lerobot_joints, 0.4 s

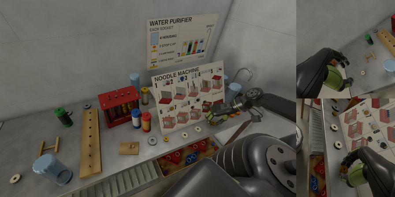R joints 103 121 -122 89 122 -61 -85, 203 -571 846, 0 -1 -100, 77 64 0, 18, tips 15 31 124, 24 64 125, 6 65 125, -10 41 57, -21 40 52. L joints 134 67 -103 120 93 -79 44, 421 254 1181, 1 0 -100, -99 17 -1, 35, tips 15 -22 124, 24 -72 126, 6 -72 125, -10 -40 66, -21 -39 60. Torso joints 431. Base. Head -37 43. Camera 87 -51 1405, 58 -43 -69, -60 -80 0
{"right_j1.pos": 103.5, "right_j2.pos": 120.7, "right_j3.pos": -121.7, "right_j4.pos": 89.5, "right_j5.pos": 122.3, "right_j6.pos": -60.6, "right_j7.pos": -85.0, "right_grip.pos": 19, "right_thumb_x.pos": 15.5, "right_thumb_y.pos": 31.4, "right_thumb_z.pos": 123.5, "right_index_x.pos": 23.6, "right_index_y.pos": 63.9, "right_index_z.pos": 125.1, "right_middle_x.pos": 6.4, "right_middle_y.pos": 64.5, "right_middle_z.pos": 125.2, "right_ring_x.pos": -10.1, "right_ring_y.pos": 40.9, "right_ring_z.pos": 57.5, "right_little_x.pos": -21.3, "right_little_y.pos": 40.2, "right_little_z.pos": 52.3, "left_j1.pos": 134.5, "left_j2.pos": 67.4, "left_j3.pos": -102.6, "left_j4.pos": 119.6, "left_j5.pos": 93.3, "left_j6.pos": -78.9, "left_j7.pos": 43.6, "left_grip.pos": 37, "left_thumb_x.pos": 14.6, "left_thumb_y.pos": -21.7, "left_thumb_z.pos": 124.0, "left_index_x.pos": 23.6, "left_index_y.pos": -71.9, "left_index_z.pos": 125.6, "left_middle_x.pos": 5.9, "left_middle_y.pos": -72.0, "left_middle_z.pos": 124.9, "left_ring_x.pos": -9.7, "left_ring_y.pos": -40.4, "left_ring_z.pos": 66.0, "left_little_x.pos": -21.2, "left_little_y.pos": -38.6, "left_little_z.pos": 59.8, "t1.pos": 430.9, "forward.pos": 0.0, "left.pos": 0.0, "turn_left.pos": 0.0, "pan.pos": -36.5, "tilt.pos": 43.3}

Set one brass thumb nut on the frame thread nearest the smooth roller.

{"right_j1.pos": 96.7, "right_j2.pos": 122.0, "right_j3.pos": -103.8, "right_j4.pos": 98.8, "right_j5.pos": 121.1, "right_j6.pos": -70.0, "right_j7.pos": -75.3, "right_grip.pos": 3, "right_thumb_x.pos": 16.5, "right_thumb_y.pos": 46.4, "right_thumb_z.pos": 119.5, "right_index_x.pos": 22.7, "right_index_y.pos": 57.7, "right_index_z.pos": 122.8, "right_middle_x.pos": 5.4, "right_middle_y.pos": 55.5, "right_middle_z.pos": 122.2, "right_ring_x.pos": -10.2, "right_ring_y.pos": 42.2, "right_ring_z.pos": 56.0, "right_little_x.pos": -21.5, "right_little_y.pos": 41.6, "right_little_z.pos": 50.9, "left_j1.pos": 134.4, "left_j2.pos": 67.4, "left_j3.pos": -102.6, "left_j4.pos": 119.6, "left_j5.pos": 93.3, "left_j6.pos": -78.9, "left_j7.pos": 43.6, "left_grip.pos": 37, "left_thumb_x.pos": 14.7, "left_thumb_y.pos": -21.5, "left_thumb_z.pos": 124.0, "left_index_x.pos": 23.6, "left_index_y.pos": -71.9, "left_index_z.pos": 125.6, "left_middle_x.pos": 5.8, "left_middle_y.pos": -71.8, "left_middle_z.pos": 124.9, "left_ring_x.pos": -9.8, "left_ring_y.pos": -40.1, "left_ring_z.pos": 65.4, "left_little_x.pos": -21.0, "left_little_y.pos": -38.6, "left_little_z.pos": 59.9, "t1.pos": 431.0, "forward.pos": 0.0, "left.pos": 0.2, "turn_left.pos": 0.0, "pan.pos": -36.4, "tilt.pos": 43.3}
